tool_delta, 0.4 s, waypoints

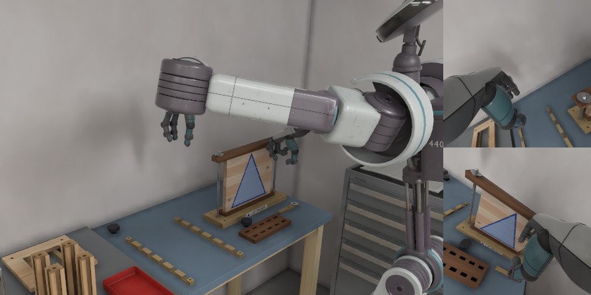R 258 657 1706, 0 100 0, -71 0 71, 25, tips 24 27 134, 25 90 135, 9 54 93. L -132 513 1542, 0 100 1, 71 1 -71, 54, tips 21 -21 153, 30 -95 155, 5 -95 154. Base. Camera 894, 1 33 94, 100 -3 0

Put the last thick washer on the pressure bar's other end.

R422506634500501500501t500500500i500500500m500500500 L500500499500500500501t500500500m500499500 B500500500
